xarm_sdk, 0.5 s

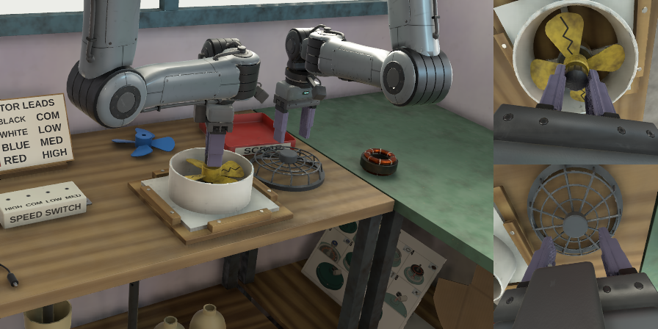R 246 -277 101, 0 0 -100, 0 -100 0, 62. L 200 -37 107, 0 0 -100, -91 41 0, 30. Base. Camera -850 676 696, 72 -55 -43, -56 -82 11
right.set_servo_cartesian([246.4, -277.3, 100.8, 179.9, 0.1, 0.0])
right.set_gripper_position(564)
left.set_servo_cartesian([199.9, -37.3, 106.7, 180.0, -0.1, -114.3])
left.set_gripper_position(271)
base.move(0.0, 0.0, 0.0)

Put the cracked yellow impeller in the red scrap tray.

right.set_servo_cartesian([246.5, -277.5, 100.6, 180.0, 0.0, 0.0])
left.set_servo_cartesian([200.1, -37.7, 109.0, 179.8, 0.2, -56.1])
left.set_gripper_position(7)
base.move(0.0, -0.1, 0.0)
